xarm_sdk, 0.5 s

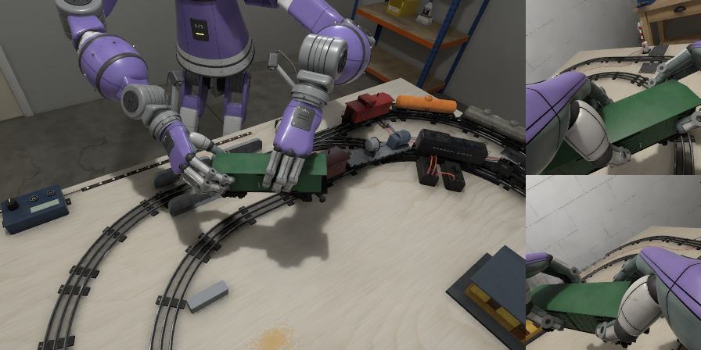R 605 252 203, -9 90 -43, 99 14 9, 46, tips 15 14 124, 20 76 125, 4 75 125, -13 74 122. L 596 335 211, 9 -20 -98, -100 -4 -8, 46, tips 15 -15 124, 21 -77 125, 4 -76 125, -12 -75 121. Camera 1046 378 642, -71 -10 -70, -20 98 7
right.set_servo_cartesian([605.5, 252.5, 202.8, 167.8, -63.6, 109.1])
right.set_gripper_position(411)
right.move_thumb(14.8, 14.5, 124.4)
right.move_index(20.4, 76.5, 125.3)
right.move_middle(3.8, 75.3, 125.1)
right.move_ring(-12.7, 73.9, 121.7)
left.set_servo_cartesian([596.4, 334.6, 211.5, -175.4, -11.8, -88.6])
left.set_gripper_position(411)
left.move_thumb(14.7, -14.9, 124.5)
left.move_index(21.3, -76.6, 125.3)
left.move_middle(3.6, -76.1, 124.9)
left.move_ring(-12.3, -75.2, 121.5)

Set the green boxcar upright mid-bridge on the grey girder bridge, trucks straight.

right.set_servo_cartesian([571.5, 209.6, 185.7, 168.8, -63.6, 117.7])
right.set_gripper_position(283)
right.move_thumb(16.4, 41.9, 118.4)
right.move_index(20.1, 61.4, 122.4)
right.move_middle(4.1, 66.2, 122.6)
right.move_ring(-12.3, 70.0, 120.7)
left.set_servo_cartesian([548.4, 289.6, 194.8, -175.3, -11.8, -78.9])
left.set_gripper_position(283)
left.move_thumb(15.9, -42.8, 118.5)
left.move_index(20.8, -61.1, 122.4)
left.move_middle(3.8, -68.5, 123.1)
left.move_ring(-12.7, -71.0, 120.9)
